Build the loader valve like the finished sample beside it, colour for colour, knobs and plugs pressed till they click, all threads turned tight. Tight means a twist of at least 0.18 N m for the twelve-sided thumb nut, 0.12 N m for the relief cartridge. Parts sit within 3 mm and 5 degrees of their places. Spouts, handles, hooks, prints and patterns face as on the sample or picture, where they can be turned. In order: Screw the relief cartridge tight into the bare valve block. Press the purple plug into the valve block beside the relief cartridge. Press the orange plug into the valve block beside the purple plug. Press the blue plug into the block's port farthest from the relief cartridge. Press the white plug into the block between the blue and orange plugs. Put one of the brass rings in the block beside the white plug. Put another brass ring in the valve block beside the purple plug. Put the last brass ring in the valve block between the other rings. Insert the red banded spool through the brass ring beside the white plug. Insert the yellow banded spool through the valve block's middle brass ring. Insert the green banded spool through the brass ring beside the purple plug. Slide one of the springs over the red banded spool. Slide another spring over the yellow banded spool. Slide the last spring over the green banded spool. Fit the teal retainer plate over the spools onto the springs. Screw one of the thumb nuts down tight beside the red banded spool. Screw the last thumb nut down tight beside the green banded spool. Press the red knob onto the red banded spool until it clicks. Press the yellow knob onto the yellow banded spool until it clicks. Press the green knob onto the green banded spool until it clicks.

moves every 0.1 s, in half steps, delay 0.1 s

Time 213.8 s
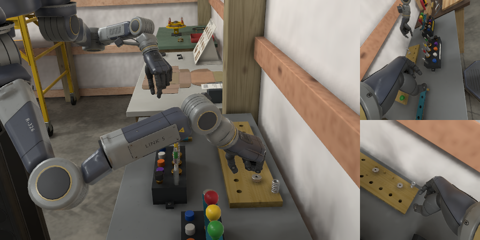C526 R537616422501597526599496511017t515524624i515570625m507544574r490540566l479539559e440588372 L473596515498600497448501585015t515475624i516432625m506457574r490460566l479461559e406563585

R582528538510538502500 L484494550504510496500
R578534536510536502500 L492496524
R570540532508534502500 L496498506
R546540520506526500500
R520536508504514500500
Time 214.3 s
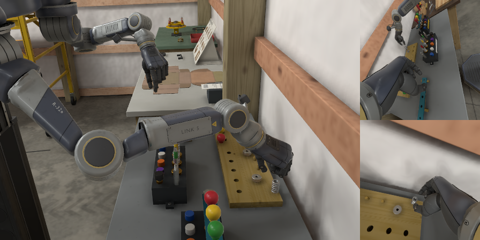C526 R558625432507594532598500479017t515524624i515570625m507544574r490540566l479539559e455583387 L471595524500600500453500588015t515475624i516432625m506457574r490460566l479461559e396563585

R504520500502506500500
R500504496500504498500
hold
hold
hold
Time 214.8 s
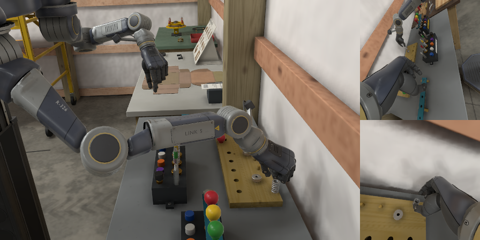C526 R560629433509594533597500474017t515524624i515570625m507544574r490540566l479539559e457583391 L471595524500600500453500588015t515475624i516432625m506457574r490460566l479461559e396563585

hold
hold
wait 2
L498498496e504492502
hold
hold
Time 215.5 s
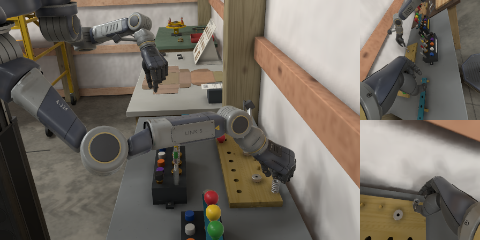C526 R560629433509594533597500474017t515524624i515570625m507544574r490540566l479539559e457583391 L471595524500600500453500588015t515475624i516432625m506457574r490460566l479461559e396563586

hold
hold
R496514496
R496530494500498500500t499503500i500496500
R496530494t499504500i500495500
R496518498t500504500i500495500
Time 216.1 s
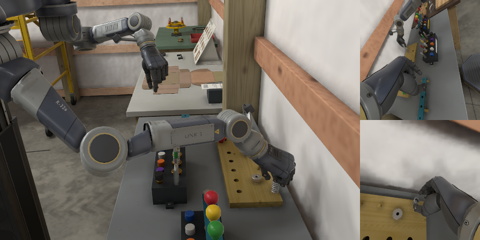C526 R560632432509594533597500475016t515525624i515569625m507544574r490540566l479539559e456583392 L471595524500600500453500588015t515475624i516432625m506457574r490460566l479461559e396562586

R496508498t500503500i500495500
R498502498t500503500i500495500
Rt500503500i501495500
Rt500499500i500498500
Rt501503499i501495498r500500499
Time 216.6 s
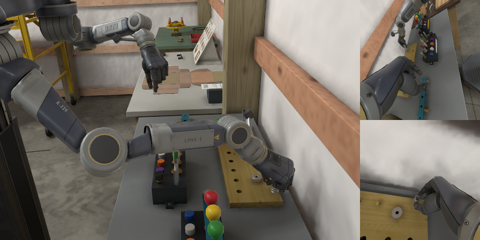C526 R560635432509594533597500475008t515530624i515562626m507544574r490540566l479539559e456584392 L471595524500600500453500588015t515475624i516432625m506457574r490460566l479461559e396562586

Rt501508498i501491497m500500497r500500497l500500498
Rt501512497i501490497
Rm500500497r500500497l501500497
Rt501512497i502490497m500500497r500500497
Rm500500497r500500497l500500498
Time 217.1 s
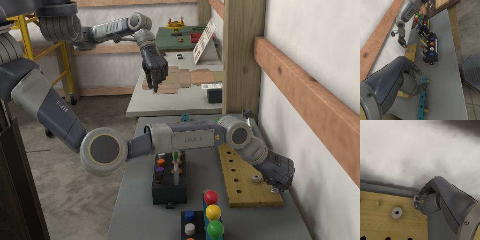C526 R560635432509594533597500475007t515530624i516560625m507544571r490540563l479540557e456584392 L471595524500600500453500588015t515475624i516432625m506457574r490460566l479461559e396562586

R498494498m500500497r500500497l500500498
R498476498e506492490
R492456500500498500500m500500497r500501497l500501498e504490484
R470444504500490500500e490500474
R446440508500482500500m500500497l500501498e474512464
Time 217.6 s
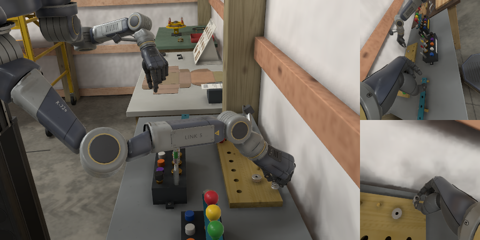C526 R559631432509594533597500475006t515531624i516561625m507544567r491540559l479540554e456583390 L471595524500600500453500588015t515475624i516432625m506457574r490460566l479461559e396562586

R424446512500478500500i501488496r499501498l500501498e464522460
R412450514502476502500t501512497m500501498e458524464
R408454514502474502500r500501499l500501499e458522470
R406458516500474500500r500502499e458520474
R406460516500474500500e462518476 L498500498
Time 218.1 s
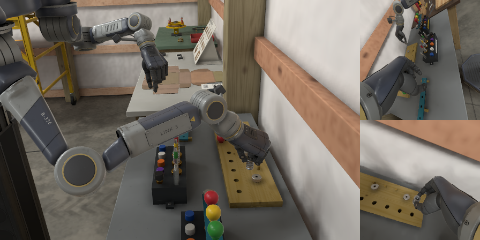C526 R540616435502594534600500494007t515531624i516560625m507545563r490542556l478542551e446588380 L471595524500600500453500588015t515475624i516432625m506457574r490460566l479461559e396562586

R406460516500474502500
R406460516500474502500
R406460516500474502500
R406462518500474502500
R404464518500474502500e474506486
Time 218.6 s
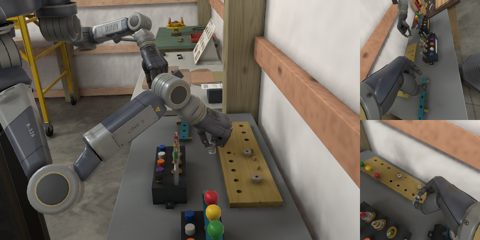C526 R515605440495594533598499518007t515531624i516560625m507545563r490543556l478542551e436593375 L471595524500600500453500588015t515475624i516432625m506457574r490460566l479461559e397562586

R406472516500474502500e472506486
R416482514500478502500e472512494
R444504510502484502500e472516502
R472520504502490502500
R490518500
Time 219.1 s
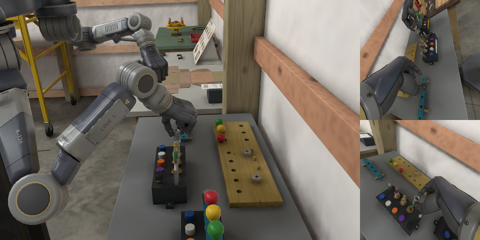C526 R493600444488594532593500537007t515531624i516560625m507545563r490543556l478542551e427597374 L471595524500600500453500588015t515475624i516432625m506457574r490460566l479461559e397562586

hold
R498500500
hold
hold
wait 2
R500502498
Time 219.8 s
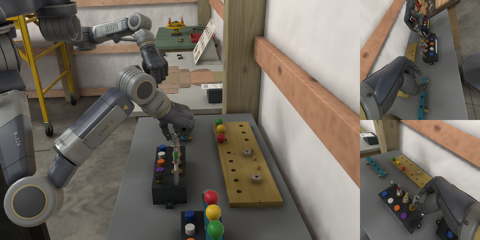C526 R491602444487594532592500538007t515531624i516560625m507545563r490543556l478542551e425598374 L471595524500600500453500588015t515475624i516432625m506457574r490460566l479461559e397562586

R502506498
R500508498
R498510498
R498510498
R498510498
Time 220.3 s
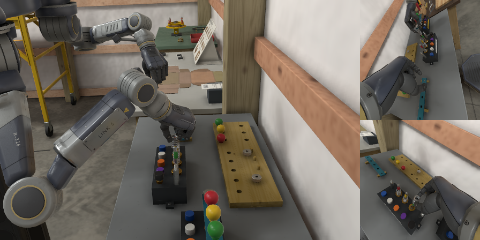C526 R492604444487594532592500538007t515531624i516560625m507545563r490543556l478542551e424599375 L471595524500600500453500588015t515475624i516432625m506457574r490460566l479461559e397562586

R498510498
R498510500
R498510500
R498510498
R498508498
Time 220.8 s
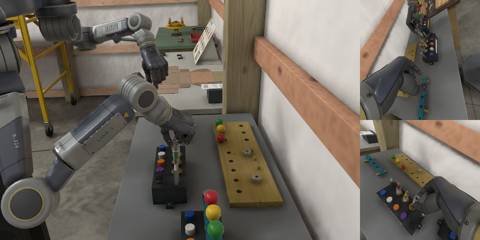C526 R492607444486594532592500539007t515531624i516560625m507545563r490543556l478542551e422600376 L471595524500600500453500588015t515475624i516432625m506457574r490460566l479461559e397562586

hold
hold
hold
R498520498
R498542498
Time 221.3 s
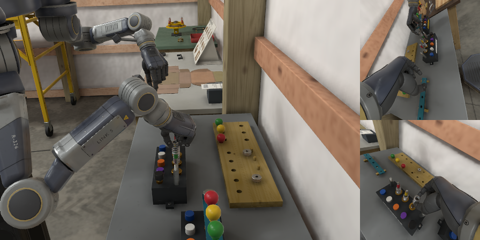C526 R492609444487594532592500538007t515531624i516560625m507545563r490543556l478542551e421601376 L471595524500600500453500588015t515475624i516432625m506457574r490460566l479461559e397562586

R496554500
R498554498e468516516
R498544498
R498530498
R498514500
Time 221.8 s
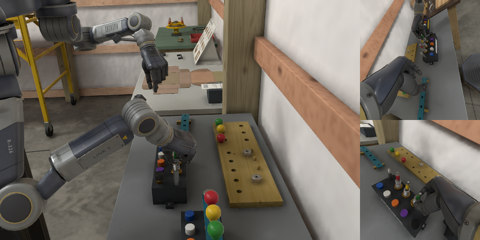C526 R492622444486594532592500539007t515531624i516560625m507545563r490543556l478542551e413605381 L471595524500600500453500588015t515475624i516432625m506457574r490460566l479461559e397562586

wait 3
Rt501506498i501494498
R498500498t500501500i500499500
Rt500499500i500501500
Rt500497500i500503500
Rt500496500i500504500
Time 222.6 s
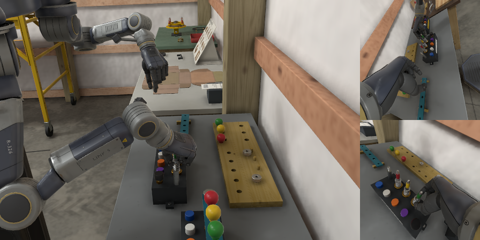C526 R492623444487594532592500538009t515530624i515562626m507545563r490543556l478542551e412606382 L471595524500600500453500588015t515475624i516432625m506457574r490460566l479461559e397562586

Rt500496500i500505500m500500502r500499502l500499501
Rt500498500m500500504r500497503l501498505
Rm500500506r500498506l500499503
Ri500501500m499500506r500499504l501498503 Li499499500
Rl501498503 Lt500504501i500494501m500500504
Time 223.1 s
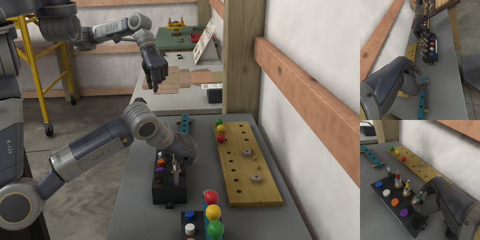C526 R492623444486594532592500538016t515526624i515567625m507545567r490540559l478540554e412606382 L471595524500600500453500588015t515475624i516432625m506457574r490460566l479461559e397562586

Rr500500502 Lt499515502i502484502m499496521
Rm500500502r500500502l500500502 Lt500528501i505472501m499473543
Rr500500502l500500502 Lt500531498i507472498m500448544
Rm500500502r500500502 Lt500522496i504482497m501449525
Rr500500502 Lt500511497i504490497m501464506
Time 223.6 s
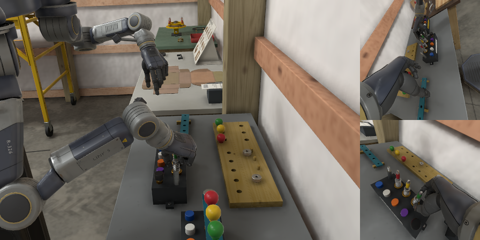C526 R492623444486594532592500538016t515525624i516568626m506544572r490540563l479539558e412606382 L471595524500600500453500588069t515501626i520404627m505431619r490460566l479461559e397562586

Rm500500501r500500502l500501501 Li502496499m501483500
Rm500499501
hold
R498494498m500499501 L502504502500496500500t500489501i500509501m500506499
R498474500m500500501 L514518508500484500500t500483502i500512501m500512500
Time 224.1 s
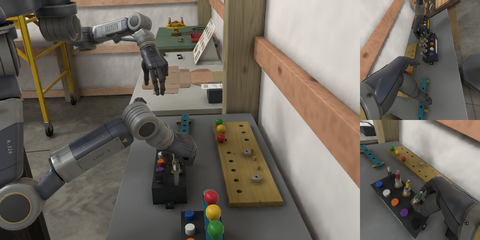C526 R492623444487594532592500538016t515525624i516568626m506544573r490540566l478539559e412606382 L471595524500600500453500588096t515512623i524394624m506394626r490460566l479461559e397562586

R498454500 L524534516500474500500t500485501i500513500m500512500
R498444500 L532542520500466500500t500488500i500511500m500513500
R496440496498498498500 L534546522500462500500t500489500i500512500m500512500
R492440484496492496500 L534546520502462498500t500488500i500512500m500512500e496518492
R484444466494484496500 L534546520502462498500t500496500i500510500m500512500e498518492
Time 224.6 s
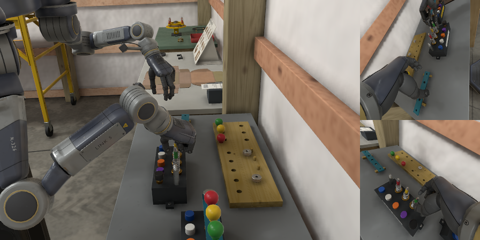C526 R492612444487594531592500539016t515525624i516568626m506543574r490540566l478539560e419602378 L478605528499600499432500574062t515491625i524414625m506413625r490460566l479461559e395567584

R474456440492476492500 L534544522500462498500t500498500i500505500m500505500
R468468420490472490500e476480458 L534544522500462500500t500498500i500503500m500504500
R464478412488470490500e468482458 L532546520502464500500t500497500
R464482412488468490500e464484464 L532548520502464498500t500499500i500502500
R464484412488468490500e464486468 L532548520500462498500t500494499i500504499m500504499r500500498l500500499
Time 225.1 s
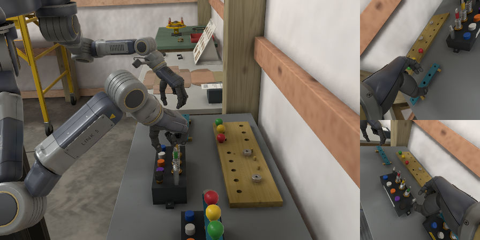C526 R486601427489597520581497558015t515525624i516568626m506543574r490540566l478539560e417597368 L488618534499600500411499545045t515484625i524424625m506424625r490460566l479461559e396574581

R464486412488468490500e464484470 L532550520500462500500t500499500i500499500m500501500r499500500l501500500
R462486412488468490500e466482472 L530552518502462500500i500499500r500500501
R464486412488470490500e468482474 L524550516502466498500r500500501l500500501
R466488414488472490500e470480474 L514546510500474498500m500499500
R468488424490474492500 L504538504500484500500
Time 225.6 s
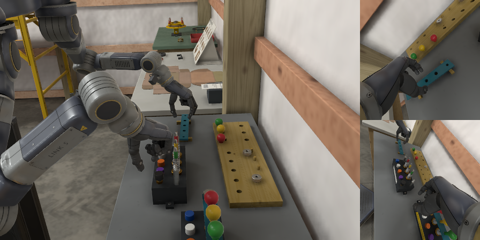C526 R476597402495600507561497579015t515525624i516568626m506543574r490540566l478539560e406593360 L496632539500600500401500512042t515482625i524425625m506425625r490460566l479461560e398584573

R474490442492478494500 L500520500502492500500
R482494464494486496500e484480480
R492498484
R496498496498498500500 L498498502
hold
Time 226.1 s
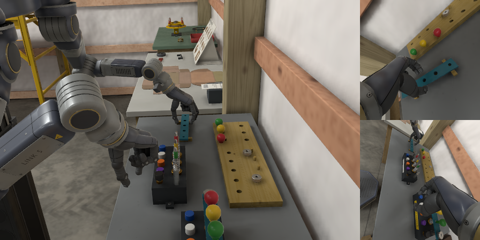C526 R471595389500600500547500588015t515525624i516568626m506543574r490540566l478539560e400589355 L497637540500600500400500504042t515482625i524425625m506425625r490460566l478461560e398588570

hold
hold
R498500500
hold
hold
R500502502 L500498502
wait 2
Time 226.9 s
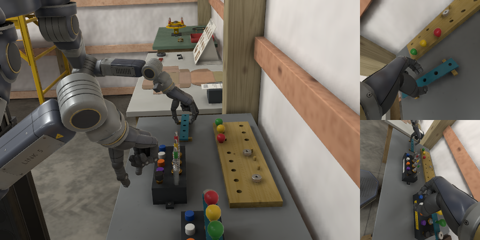C526 R471596389500600500547500589015t515525624i516568626m506543574r490540566l478539560e401589355 L497637540500600501400500504042t515482625i524425625m506425625r490460566l478461560e398588570

hold
L498516500498498498500
L498530502498496498500t500495500i500504500m500504500
L498528502t500494500m500505500
L498518500t500494500i500505500m500505500
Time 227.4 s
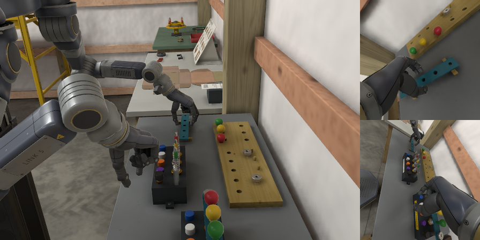C526 R471596389500600500547500589015t515525624i516568626m506543574r490540566l478539560e401589355 L498640540500600500400500503040t515481625i524426625m506425625r490460566l478461560e397590569

L498508500t500495500i500504500m500505500
L498502500t500495500i500504500m500505500
Lt500500499i500505500m501500500
Lt500492498i499503499m500503499r500500499l501500499
Lt501483495i499507498m499507497r500500497l501500497
Lt502475493i499509497m499511496
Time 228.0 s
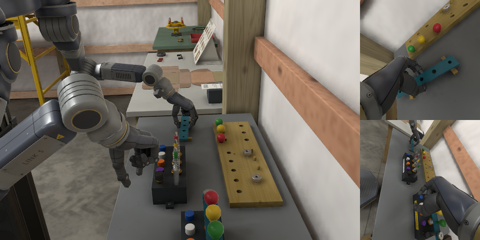C526 R471596389500600500547500589015t515525624i516568626m506543574r490540566l478539560e401589355 L498643540501600500400501503030t515476625i524432626m507431625r490460566l478461560e397591568

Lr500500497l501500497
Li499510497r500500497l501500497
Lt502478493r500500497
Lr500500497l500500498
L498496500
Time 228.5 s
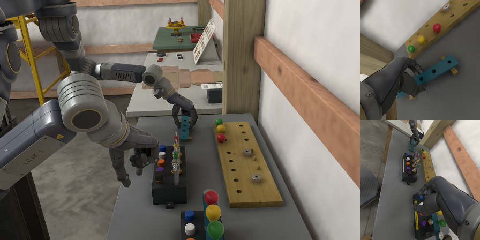C526 R471596389500600500547500589015t515525624i516568626m506543574r490540566l478539560e401589355 L498643540500600500400500503027t515474624i524432625m506432625r490460561l479461555e397591568

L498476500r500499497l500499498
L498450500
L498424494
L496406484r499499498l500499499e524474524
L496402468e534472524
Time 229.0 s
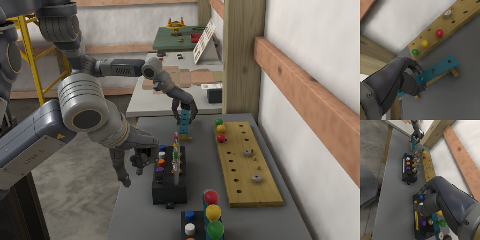C526 R471596389500600500547500589015t515525624i516568626m506543574r490540566l478539560e401589355 L498634540501600500400501502027t515474624i524432625m506431625r490459558l479460552e398588570

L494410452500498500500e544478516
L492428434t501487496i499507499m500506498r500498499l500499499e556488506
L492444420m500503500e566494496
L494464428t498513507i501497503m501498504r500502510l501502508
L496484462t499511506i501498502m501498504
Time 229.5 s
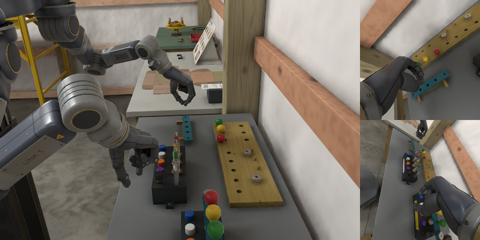C526 R471596389500600500547500589015t515525624i516568626m506543574r490540566l478539560e401589355 L496612525501600500400501502000t516452618i523442623m506443621r490457556l478458551e411584573

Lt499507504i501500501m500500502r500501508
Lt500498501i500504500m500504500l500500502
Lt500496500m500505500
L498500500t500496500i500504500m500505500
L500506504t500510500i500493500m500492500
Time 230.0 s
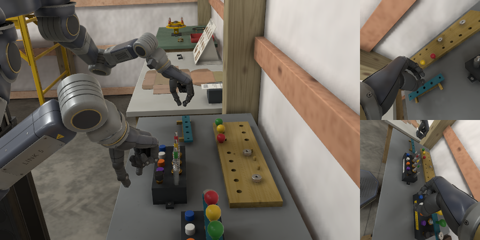C526 R471596389500600500547500589015t515525624i516568626m506543574r490540566l478539560e401589355 L496610521501600500400501502002t515460624i523443625m506444625r490460566l479461559e414584572

L502522518500498500500t500519500i500484500m500482500
L506542538500496500500t500521500i500482500m500480500
L508562552500496500500
L510574560500496500500e456512494
L508580556500494500500e464512492
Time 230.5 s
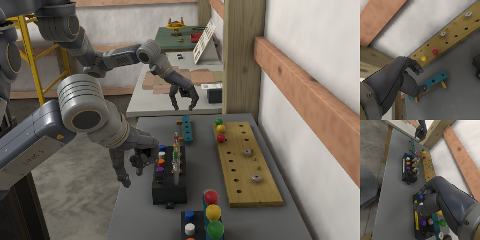C526 R471596389500600500547500589015t515525624i516568626m506543574r490540566l478539560e401589355 L498619528500600500400500499039t515480624i524426625m506426625r490460566l479461559e408586571

L506576544
L504560524
L500538508500498500500
L498516500
hold
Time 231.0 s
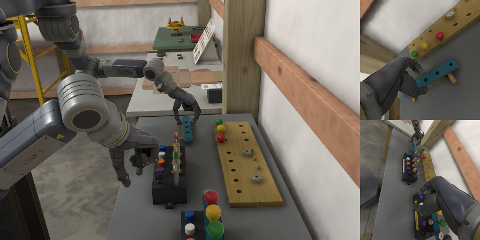C526 R471596389500600500547500589015t515525624i516568626m506543574r490540566l478539560e401589355 L500636537500600500400500496042t515482624i524425625m506424625r490460566l479461559e401590568

hold
hold
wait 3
L498516500502500498500
L500530500t500495500i500503500m500504500
L500528500i500504500m500505500
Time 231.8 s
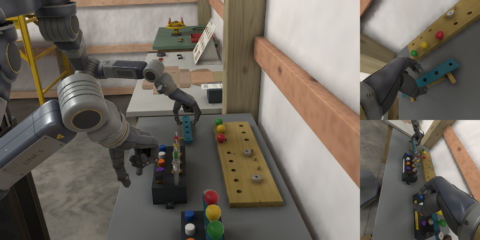C526 R471596389500600500547500589015t515525624i516568626m506543574r490540566l478539560e401589355 L500638537500600500400500496042t515482624i524425625m506424625r490460566l479461559e401591568

L500518500t500495500i500504500m500505500
L498508500t500496500i500504500m500505500
Lt500496500i500504500m500505500
Lt500501500i500504500m500502500
Lt500496499i500501500m500502499
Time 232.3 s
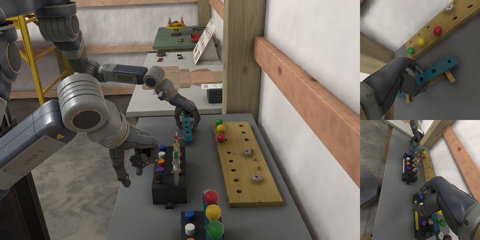C526 R471596389500600500547500589015t515525624i516568626m506543574r490540566l478539560e401589355 L500643537501600500400501496030t515476624i524430625m507431626r490460566l479461559e400592566

Lt501485496i499505498m499507497r500500497l500500498
Lt502475492i499510497m499511496
Lt503473492i499511497m499512496r500500497l501500497
Li499512497m500513495r500500497
Lr500500497l501499498
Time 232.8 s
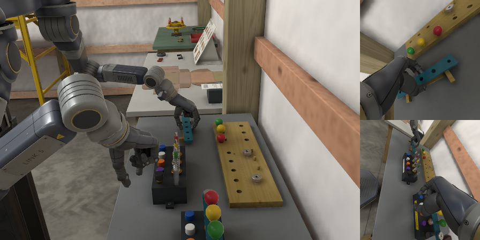C526 R471596389500600500547500589015t515525624i516568626m506543574r490540566l478539560e401589355 L500643537500600500400500496027t515474624i524432625m506432625r490460563l479461557e400592566

Lt502475492r500500497l500500498
L498494500r500500497l500500498
L498474500
L498446498r500499497l500499498e512482518
L498418492e520474524
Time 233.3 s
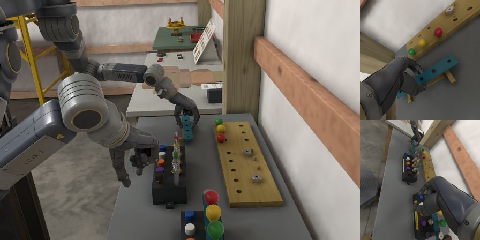C526 R471596389500600500547500589015t515525624i516568626m506543574r490540566l478539560e401589355 L500639537500600500400500496027t515474624i524432625m507432625r490460559l479460554e401592567

L496400480e530474524
L494398462r500499499l500499498e542476518
L492406442500502500500e556480510
L490424422e568486500
L488444408r499499499e578494488
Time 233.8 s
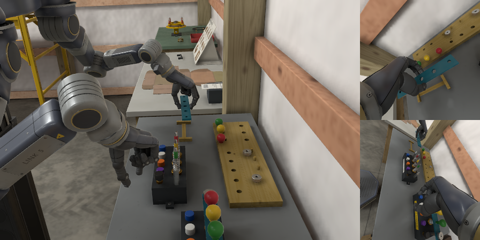C526 R471596389500600500547500589015t515525624i516568626m506543574r490540566l478539560e401589355 L499615527501600500400501497027t515474624i524432625m507432625r490458557l478459551e409585572

L488464398e582498474
L488476392500502500500e586500462
L486484390e588500452
L486486392e588500444
L486484392500502500500e586496434
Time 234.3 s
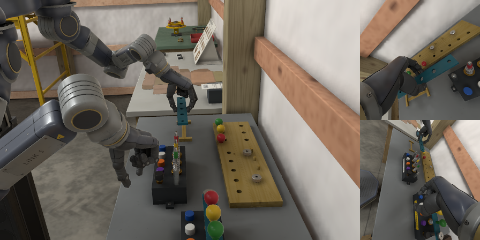C526 R471596389500600500547500589015t515525624i516568626m506543574r490540566l478539560e401589355 L496607498500600500400500498027t515474624i524432625m507432625r490458556l478458551e432585564

L486484392e584490424
L486486390e578488418
L486490390500502500500e570486412
L486496394e556488412
L488504404e540492418
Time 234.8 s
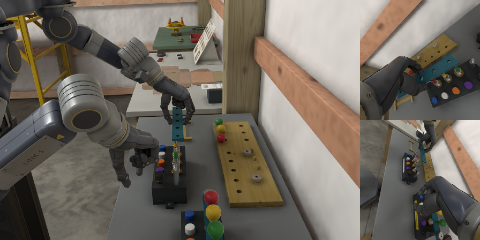C526 R471596389500600500547500589015t515525624i516568626m506543574r490540566l478539560e401589355 L493604471500600501400500498027t515474624i524432625m507432625r490458556l478458551e454582543

L490518436498502500500e518500448
L494526470
L496518494
hold
L498498504
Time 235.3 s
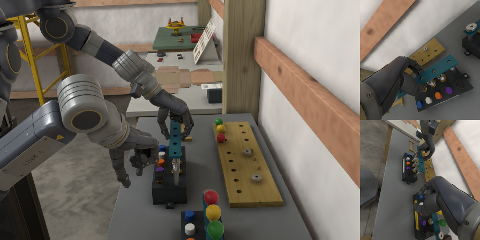C526 R471596389500600500547500589015t515525624i516568626m506543574r490540566l478539560e401589355 L491609456500600500400500499027t515474624i524432625m507432625r490458556l478458551e458582530

hold
hold
hold
hold
hold
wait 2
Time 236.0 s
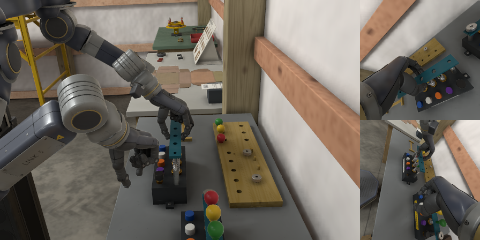C526 R471596389500600500547500589015t515525624i516568626m506543574r490540566l478539560e401589355 L491609456500600500400500500027t515474624i524432625m507432625r490458556l478458551e458583531

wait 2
L498500504
L498504506
L496506504
L496508502
L498508502
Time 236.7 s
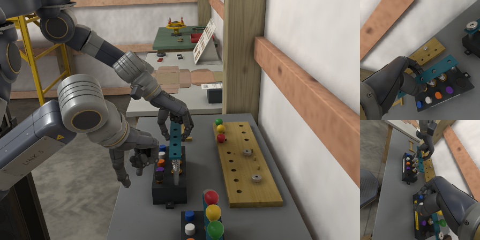C526 R471596389500600500547500589015t515525624i516568626m506543574r490540566l478539560e401589355 L491610457500600500400500500027t515474624i524432625m507432625r490458556l478458551e457583531

L498508502
L498508502
L498508502
L498508504
L498508504
